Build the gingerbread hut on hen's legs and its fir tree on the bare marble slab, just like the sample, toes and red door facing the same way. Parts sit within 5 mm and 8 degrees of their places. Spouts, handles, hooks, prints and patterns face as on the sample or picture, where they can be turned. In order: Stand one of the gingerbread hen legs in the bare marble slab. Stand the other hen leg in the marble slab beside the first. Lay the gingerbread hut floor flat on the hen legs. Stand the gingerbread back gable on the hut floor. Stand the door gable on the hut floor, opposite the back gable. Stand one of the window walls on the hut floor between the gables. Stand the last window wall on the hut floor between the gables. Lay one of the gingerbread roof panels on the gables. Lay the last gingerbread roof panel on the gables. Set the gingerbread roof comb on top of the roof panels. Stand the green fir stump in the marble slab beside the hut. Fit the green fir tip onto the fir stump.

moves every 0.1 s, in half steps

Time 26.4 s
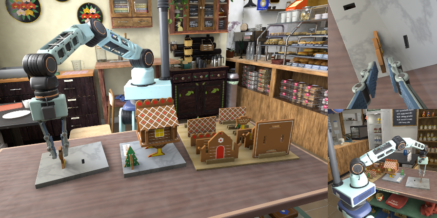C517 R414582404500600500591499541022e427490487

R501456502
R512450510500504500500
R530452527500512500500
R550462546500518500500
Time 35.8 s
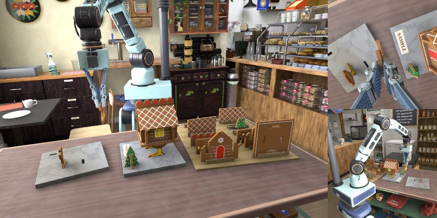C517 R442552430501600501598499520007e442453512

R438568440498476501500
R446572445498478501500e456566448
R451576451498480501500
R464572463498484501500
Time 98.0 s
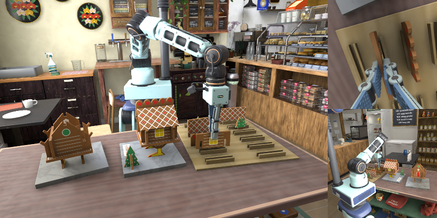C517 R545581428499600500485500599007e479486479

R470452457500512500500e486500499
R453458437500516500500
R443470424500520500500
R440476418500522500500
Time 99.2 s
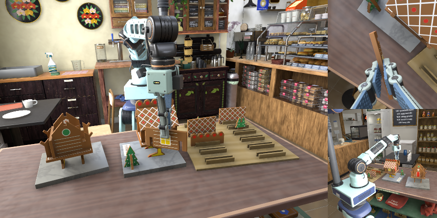C517 R503562392500600500536500593007e472494475

R402472521500530500500e412452522
R404472529500530500500
R404470533500530500500
R405472535500530500500
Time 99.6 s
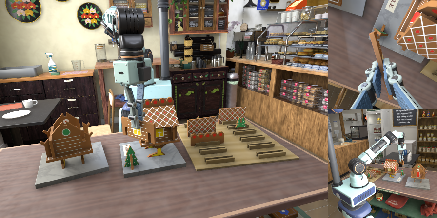C517 R479556399500600499559501581007e454483481

R404472538502530499500
R406472537502528499500
R403472536502528499500
R406472537500528500500
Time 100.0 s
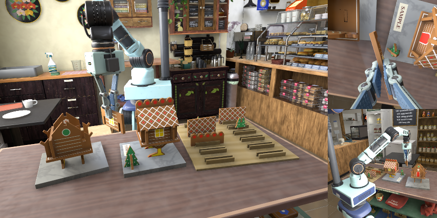C517 R458550406500600499575500566007e441473491

R406474537501530502500e456474541
R406474537503530501500e459480538
R407478534502528499500
R419488530500524500500
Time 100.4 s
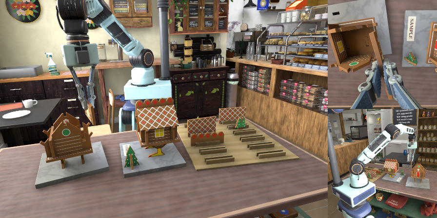C517 R438545414500600499588500548007e432467500

R435504526500520500500
R454514516501514502500
R477518508
R495514503502502499500
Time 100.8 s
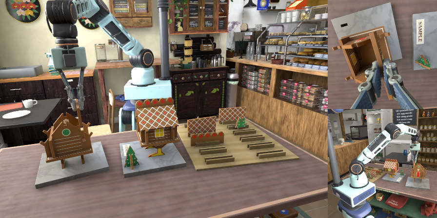C517 R430548417500600500591500541007e428466504

hold
hold
R500500500
hold
R500502500501500502500
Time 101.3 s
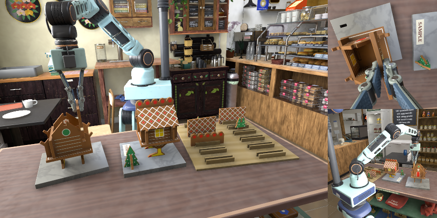C517 R430548417500600500591500541007e428466504

R502504499
R502516499
R501536502
R500542500
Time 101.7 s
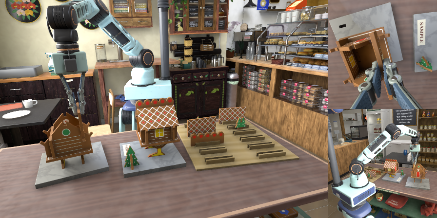C517 R430552417500600500591500540007e428467503

R500532500
R502518499
hold
R500502500
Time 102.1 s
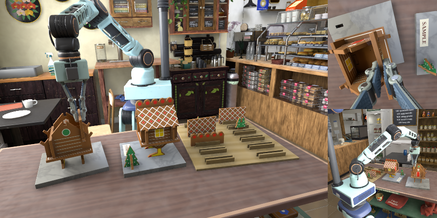C517 R430557417500600500591500541007e427469502

hold
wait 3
R500502500
R500504500
R500506500
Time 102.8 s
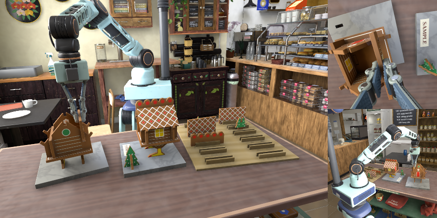C517 R430557417500600500591500541007e427469502

R500504500
R500504500
R500504500
R500506500
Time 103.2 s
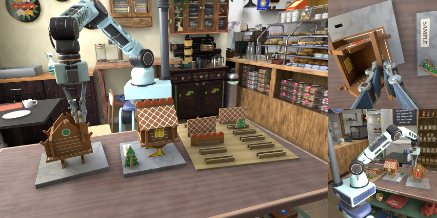C517 R430559417500600500591500541007e427469502

R501508502
R501512502
R498512501
R499510498
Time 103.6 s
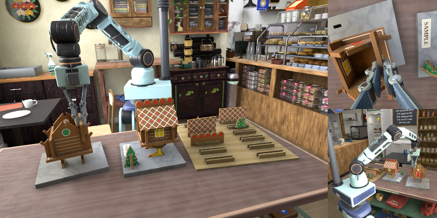C517 R430561417500600501591500541007e427470502

R500510500
R500512500
R500512500
R500510500
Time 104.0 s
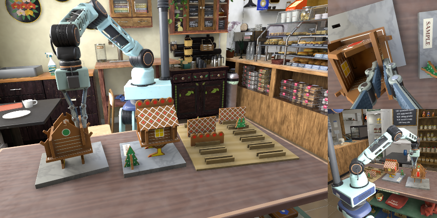C517 R430563417500600500591500541007e427470501

R501510502e493506499
R501512502
R500512500
R499512498
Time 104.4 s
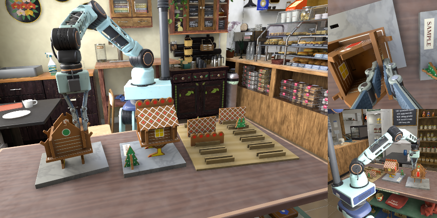C517 R430566417500600500591500541007e425471501

R500510500
R500510500
R500510500
R500510500
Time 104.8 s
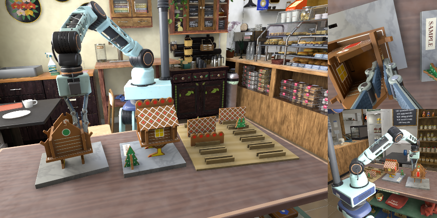C517 R430568417500600500591500541007e425472500

R500508500
hold
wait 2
R500502500500500500515
hold
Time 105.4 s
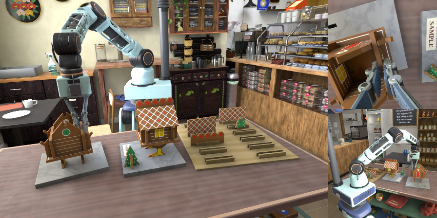C517 R430569417500600501591500541007e425473500

hold
hold
R500496500
R500486500
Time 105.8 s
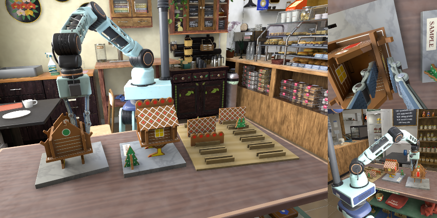C517 R430569417500600501591500541022e425473500

R500474500
R501460502
R508450507500498500500
R529452521500492500500
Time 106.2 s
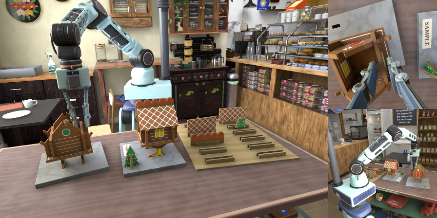C517 R431561417500600500591500541022e427469502

R552464538500486500500
R573476552500482500500e515454542
R582488560500480500500e517456541
R587494565502478499500e523458538
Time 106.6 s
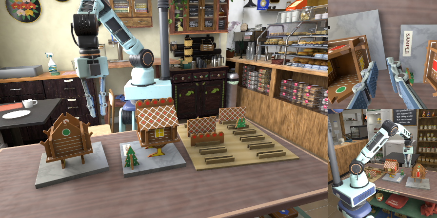C517 R445556428499600500585501552022e430459510

R587496565502478499500e526462536
R589498564502476499500e529464532
R588498562502476499500e529468530
R588496562502478499500e529472528
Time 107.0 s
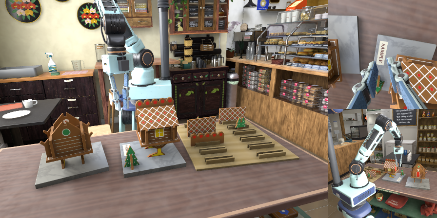C517 R464555442499600500575501566022e437451518

R589496564501478497500
R586496563501478497500
R587498560502478499500
R591500560502478499500
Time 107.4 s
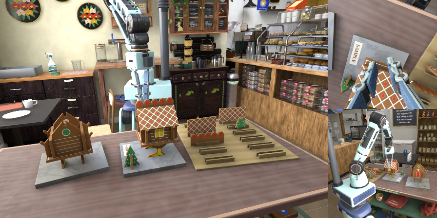C517 R482554456499600500563501578022e444445524

R592502557502478499500
R591502556502478499500e525494500
R595504551502476499500
R593506547501476497500
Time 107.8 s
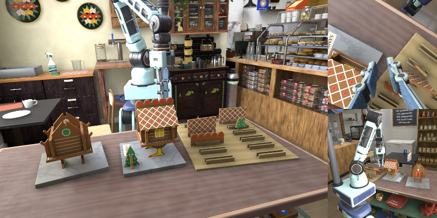C517 R502555468499600500548501587022e451443525

R598510547501476497500
R597510546502478499500
R600512542502478499500
R599514537502478499500e538520452
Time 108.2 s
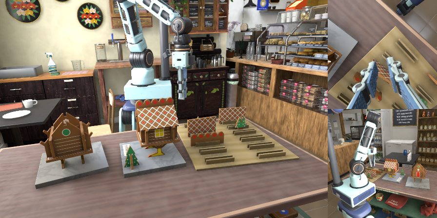C517 R523557478499600500533500595022e459444519

R599516536499478498500e543524450
R601516537499478498500
R601516537501478497500
R601516537502476499500
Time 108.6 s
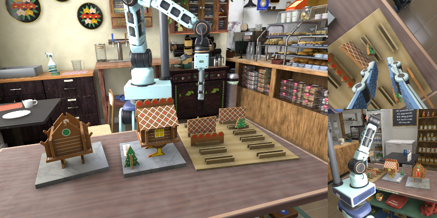C517 R545561486499600500516500599022e471450509

R599516537500476500500
R599516537499478498500
R599516537499478498500e573540470
R598518534499478498500
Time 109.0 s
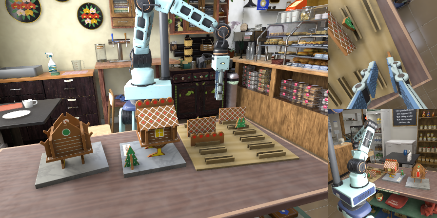C517 R567564494499600500499500600022e488458502

R589524531501480497500
R571530528501484497500
R551534518499488498500
R527528508
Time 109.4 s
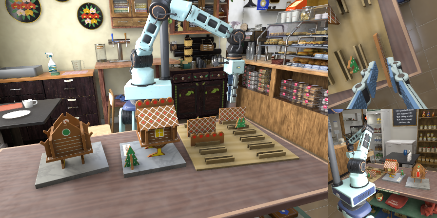C517 R582570500499600500487499599022e502467499

R511520503
R500510500
hold
hold
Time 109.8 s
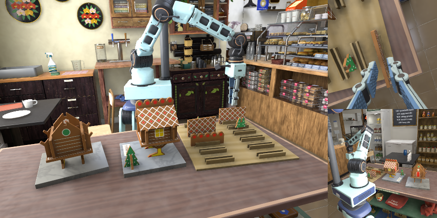C517 R584573501499600500486500599022e503468499

hold
R501510497
R501522497
R501536497499500498500
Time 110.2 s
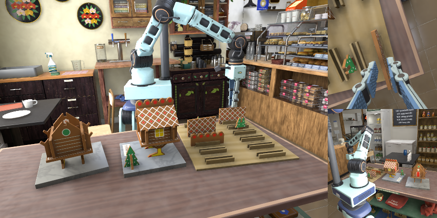C517 R584576500500600500486500599022e504469498

R500544500
R500538500
R500524500
R500510500
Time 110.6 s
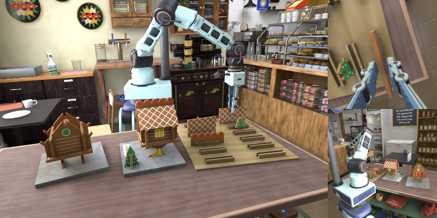C517 R584583500500600500486500599022e506472497

hold
hold
R500500500500500500478
hold
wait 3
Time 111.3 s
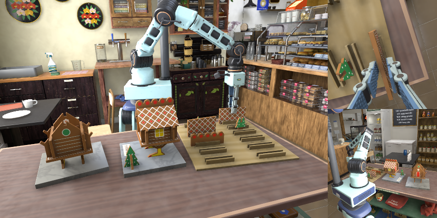C517 R584583500500600500486500599015e506472497

hold
hold
hold
hold
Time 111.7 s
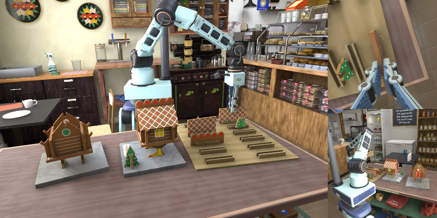C517 R584583500500600500486500599007e506472497

hold
R500498500
R500488500e494500497
R500476500
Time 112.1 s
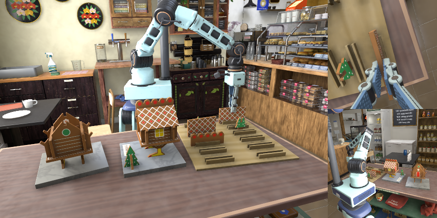C517 R584582500500600499486501599007e506472497

R496462497
R491450496499502503500
R468442483498506505500
R445438470497512506500
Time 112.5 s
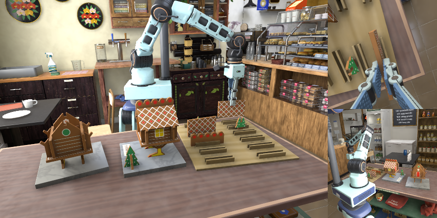C517 R581572499498600499488501599007e501467499

R427442462496516509500
R418448458497518511500
R415452455495520512500e445464520
R412452454494520510500
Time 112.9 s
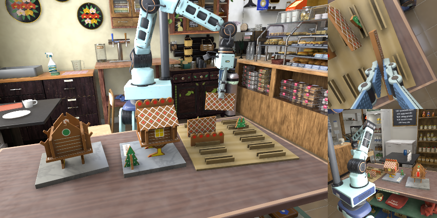C517 R564561489492600496501504600007e489457504

R412452454492518511500
R415452455492518511500
R415454455493518513500
R414454453492520511500
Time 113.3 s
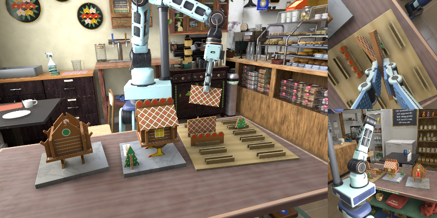C517 R547552481485599492513509599007e479449511

R411452452491520509500e464474535
R412452454491518509500
R412452454490518512500
R414454453490518512500
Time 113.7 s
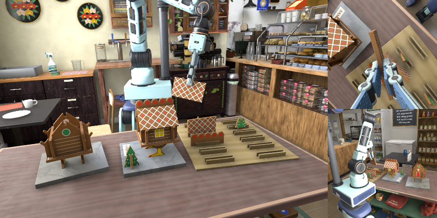C517 R526540469476596489527518594007e471444520

R415454455490518510500
R412452454489520508500
R412452454489518508500
R414452453490518510500
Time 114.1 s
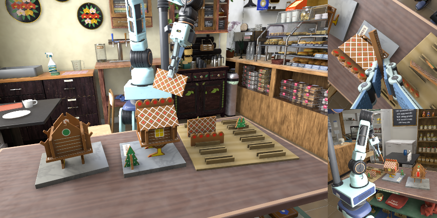C517 R507530459469594485539527588007e468440528

R415452455490518510500
R413454456487518509500e486496516
R412456454487516509500
R409460453487518509500
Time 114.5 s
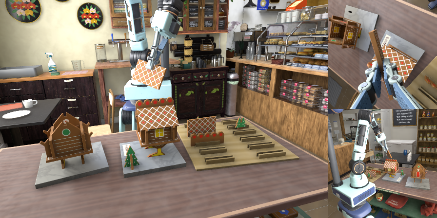C517 R488520449461590482548537580007e465439531

R408468452486518508500
R408476452484518508500
R406486451484518508500
R405496449484518508500
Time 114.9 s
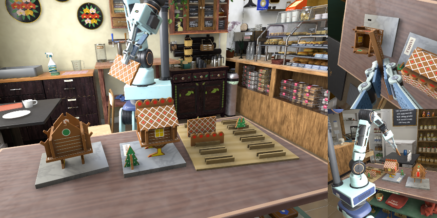C517 R469514438454586478556547568007e463439531

R406510451484516508500
R406518451484516508500
R409528453483516507500
R412538454483516507500e471516468
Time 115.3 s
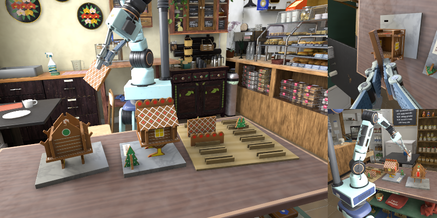C517 R451517429447581476561556556007e459442526

R412544454483514507500
R415550455483514507500
R421556458485512506500
R426564460485512506500
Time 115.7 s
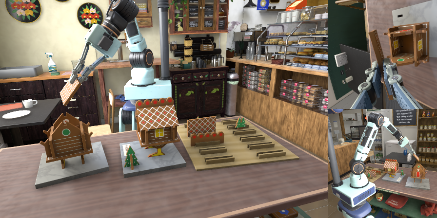C517 R429528418440575473564566540007e453447517

R435572464487510505500
R448580471488508504500
R467574481492504502500e480530463
R483564489494502501500e483526473
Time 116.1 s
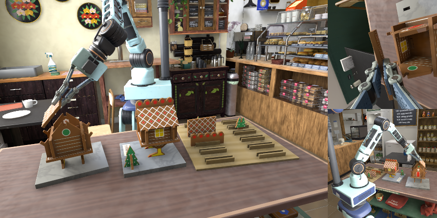C517 R418544411436571471564570530007e448454508

R493546495
R499530498
R501514502
hold
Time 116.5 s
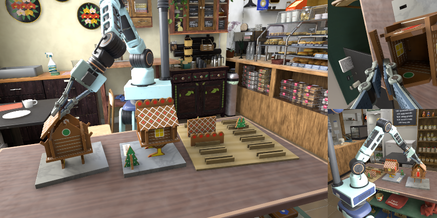C517 R416551410436570470564571529007e447456505

hold
hold
hold
R500504500
R500508500
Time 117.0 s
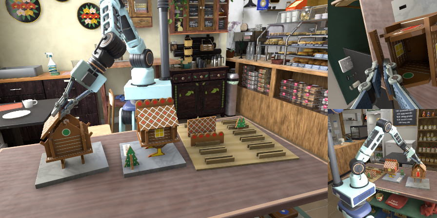C517 R416551410436571470564571529007e447456505

R500508500
R500508500
R500510500
R500512500
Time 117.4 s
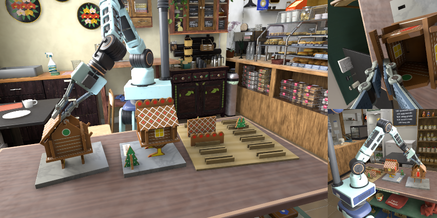C517 R416554410436570470564571529007e447457504

R501512502
R501510502
R500508500
hold
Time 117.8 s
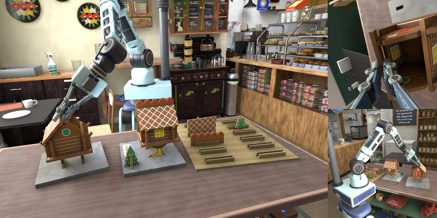C517 R416556410436570470564571529007e447458503

R500502500
hold
hold
R500500500502500499515
hold
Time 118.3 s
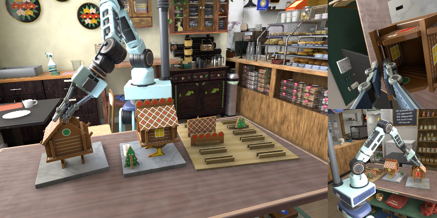C517 R416556410436571471565571529009e447458503

hold
hold
hold
hold
R505496502
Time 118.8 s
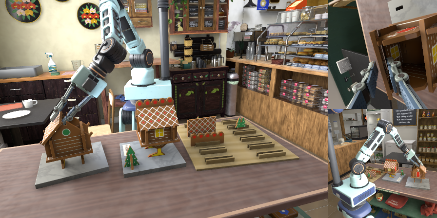C517 R416556410436571471565570529022e447458503

R512488505
R521478509
R530470513499502498500
R544472522496506497500
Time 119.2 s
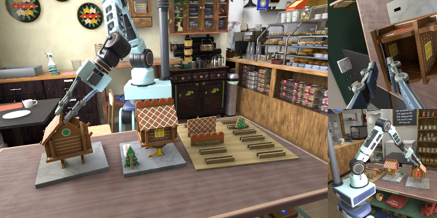C517 R422551413436571471565570528022e449455505

R561480533491512496500
R575490546486518491500
R583496553484524491500e529478521
R587500556483526489500e530482518
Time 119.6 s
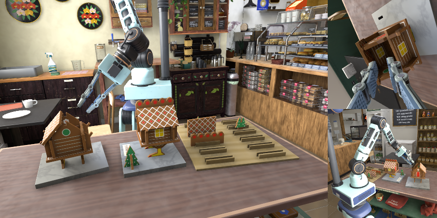C517 R438549423436572472572568511022e455450510

R589502557483526489500e532484517
R590502558481528490500
R590502558481528490500
R591502556483528489500
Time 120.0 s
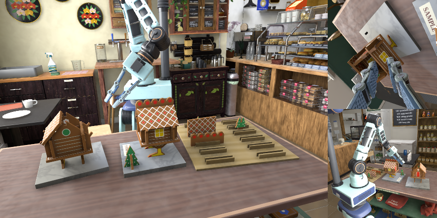C517 R457549436437573473577562486022e463447514

R591502556483526489500
R592504553483526489500
R593506550483528489500
R593508547483528489500e531506490
